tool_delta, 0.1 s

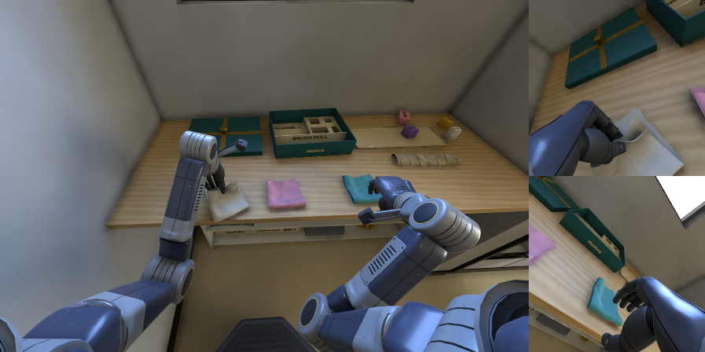R 316 466 323, 18 95 25, 1 -26 97, 50, tips 15 14 125, 21 79 125, 4 80 125, -13 79 122, -27 82 109. L -139 516 414, 16 97 -21, 33 -25 -91, 0, tips 14 -38 125, 18 -52 126, 4 -51 126, -12 -47 122, -28 -49 109. Base. Camera 1414, 0 74 67, 100 0 0

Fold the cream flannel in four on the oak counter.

R500500500500500500501t500500500i500500500m500500500r500500500l500500500 L498488514494501500501t504473489i502515494m500508496r500500500l500500500 B500500500
